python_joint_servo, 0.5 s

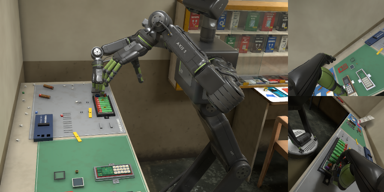R joints 62 70 -78 78 121 -73 -93, 422 -389 39, -1 -2 -100, 0 100 -2, 9, tips 18 30 107, 18 62 108, 7 45 63, -10 43 56, -22 42 51. L joints 112 66 -70 108 86 -97 41, 446 309 412, 0 0 -100, -100 0 0, 96, tips 15 12 123, 21 -106 124, 4 -106 125, -13 -107 122, -28 -104 102. Torso joints 472. Base. Camera 654 1310 840, -25 -87 -43, -97 24 7
right.servo_j([1.079, 1.214, -1.363, 1.357, 2.115, -1.266, -1.629])
right.gripper.move(0.009)
right.move_thumb(0.018, 0.030, 0.107)
right.move_index(0.018, 0.062, 0.108)
right.move_middle(0.007, 0.045, 0.063)
right.move_ring(-0.010, 0.043, 0.056)
right.move_little(-0.022, 0.042, 0.051)
left.servo_j([1.952, 1.146, -1.229, 1.883, 1.499, -1.698, 0.715])
left.gripper.move(0.096)
left.move_thumb(0.015, 0.012, 0.123)
left.move_index(0.021, -0.106, 0.124)
left.move_middle(0.004, -0.106, 0.125)
left.move_ring(-0.013, -0.107, 0.122)
left.move_little(-0.028, -0.104, 0.102)
torso.move(0.472)
base.move(0.000, 0.000, 0.000)

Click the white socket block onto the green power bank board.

right.servo_j([1.071, 1.189, -1.375, 1.346, 2.075, -1.255, -1.618])
right.gripper.move(0.000)
right.move_thumb(0.017, 0.035, 0.104)
right.move_index(0.019, 0.055, 0.105)
right.move_little(-0.021, 0.041, 0.052)
